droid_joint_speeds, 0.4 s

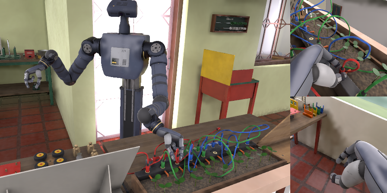R joints -11 37 32 140 30 -88 51, 417 -414 214, 36 16 -92, 74 -65 17, 15, tips 15 25 124, 15 68 126, 6 43 74, -10 40 66, -21 39 59. L joints 31 15 -6 72 -40 -82 126, 652 470 93, 64 33 -69, 39 -92 -8, 1, tips 18 -36 125, 16 -58 126, 6 -45 63, -10 -43 56, -22 -42 51. Torso joints 720. Base. Camera 1451 557 611, -91 -26 -32, -29 96 4

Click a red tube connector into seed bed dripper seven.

[0.00, 0.00, -0.01, 0.00, 0.00, 0.00, 0.00, 0.84, 0.000, 0.000, 0.000, 0.000, 0.000, 0.000, 0.000, 0.000, 0.000, 0.000, 0.000, 0.000, 0.000, 0.000, 0.000, 0.00, -0.01, -0.04, -0.07, -0.06, 0.03, 0.06, 1.00, 0.000, -0.005, -0.005, 0.000, 0.008, -0.005, 0.000, 0.000, 0.000, 0.000, 0.000, 0.000, 0.000, 0.000, 0.000, 0.000, 0.000, 0.000, 0.000]
